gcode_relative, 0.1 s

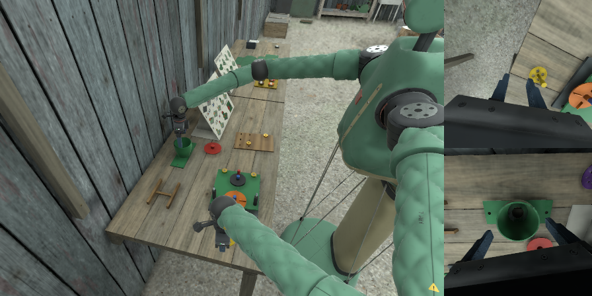R 934 -51 121, 0 0 -100, 21 -98 0, 110. L 571 479 121, 0 -1 -100, 19 -98 1, 36. Base. Camera 484 890 944, 17 -73 -66, -97 -24 2

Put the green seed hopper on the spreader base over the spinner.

T1 G91 G1 X0.9 Y-0.3 Z-6.6
